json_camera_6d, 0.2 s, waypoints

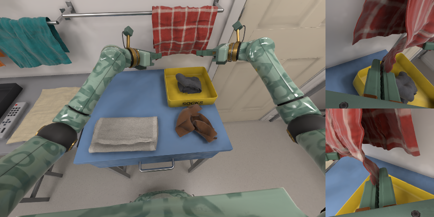R 164 -247 550, -80 -22 56, 59 -50 63, 2. L -21 -232 545, 69 -33 65, 72 40 -56, 2. Base. Head -5 55. Camera 1282, 0 -57 -82
{"right": {"position": [0.164, -0.247, 0.550], "rotation": [-0.141, -0.834, -0.533, 0.589, -0.503, 0.632], "gripper": 0.002}, "left": {"position": [-0.021, -0.232, 0.545], "rotation": [0.073, -0.852, -0.518, 0.723, 0.403, -0.561], "gripper": 0.002}, "base": [0.000, 0.000, 0.000], "head": [-0.087, 0.961]}

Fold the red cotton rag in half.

{"right": {"position": [0.164, -0.238, 0.526], "rotation": [-0.047, -0.905, -0.422, 0.598, -0.364, 0.714], "gripper": 0.000}, "left": {"position": [-0.018, -0.224, 0.522], "rotation": [-0.041, -0.908, -0.417, 0.721, 0.262, -0.641], "gripper": 0.000}, "base": [0.000, 0.000, 0.000], "head": [-0.087, 0.961]}
